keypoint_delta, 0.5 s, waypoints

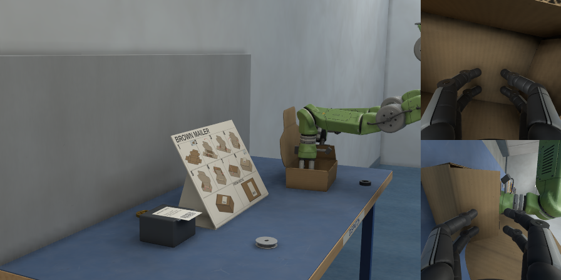R 424 373 2094, -35 34 -87, -12 -94 -32, 46, tips 18 -31 147, 18 31 147, -18 31 147, -18 -31 147. L 373 492 1962, -1 100 1, -22 1 -97, 33, tips 18 24 147, 18 -25 147, -18 -25 147, -18 26 147. Base. Camera 1350, 0 17 99, 100 0 0

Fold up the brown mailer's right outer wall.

R505505500498485495502513505t500509500i500492500m500492500r500509500 L503518496506500513499501483t500501500i500508499m500500499r500493500 B500500500
